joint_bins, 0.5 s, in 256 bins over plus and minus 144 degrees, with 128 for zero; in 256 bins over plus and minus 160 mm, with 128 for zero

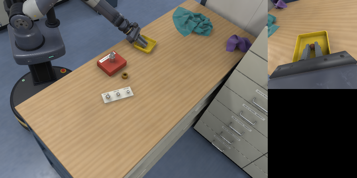R joints -79 59 78 -110 26 -50, 277 639 869, 55 63 -55, 75 -66 0, 18. Torso joints 488. Camera 1183 64 1883, -50 30 -81, 39 92 10

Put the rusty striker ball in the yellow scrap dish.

128 128 128 129 128 127 75 128
